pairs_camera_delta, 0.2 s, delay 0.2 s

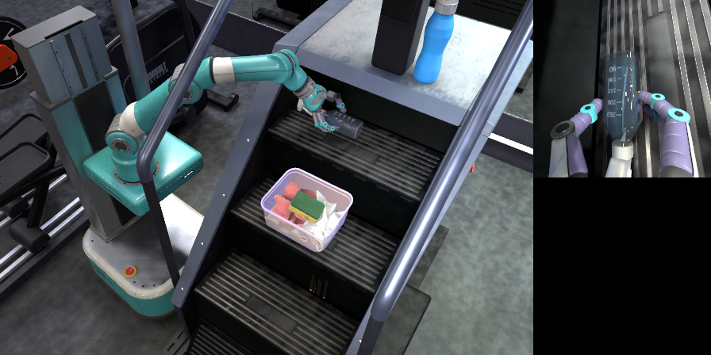R 197 -164 1317, 70 53 49, -50 84 -21, 48, tips 0 -32 122, 10 27 123, -10 33 123. Camera 1252, 0 -67 -74

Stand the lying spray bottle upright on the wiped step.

position x=+0 y=+0 z=+0 grip=-19 thumb thumb_x=+0 thumb_y=+22 thumb_z=-6 index index_x=+0 index_y=-17 index_z=-5 middle middle_x=+0 middle_y=-17 middle_z=-3
